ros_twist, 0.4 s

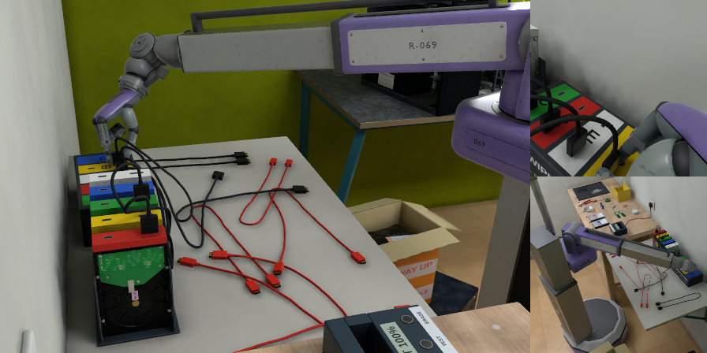R 553 -590 100, 3 38 -92, 100 -4 2, 0, tips 25 40 119, 15 70 123, 7 33 70, -8 29 64, -17 31 56. Base. Camera 971 518 604, -52 -74 -43, -82 57 2

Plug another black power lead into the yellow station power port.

twist: {linear: {x: -0.002, y: 0.002, z: -0.001}, angular: {x: -0.01, y: 0.01, z: -0.21}}
gripper: {position: 0.000}
thumb: {thumb_x: 0.000, thumb_y: 0.000, thumb_z: 0.000}
index: {index_x: 0.000, index_y: 0.000, index_z: 0.000}
middle: {middle_x: 0.000, middle_y: 0.000, middle_z: 0.000}
ring: {ring_x: 0.000, ring_y: 0.000, ring_z: 0.000}
little: {little_x: 0.000, little_y: 0.000, little_z: 0.000}
cmd_vel: {linear: {x: 0.000, y: 0.000}, angular: {z: 0.000}}
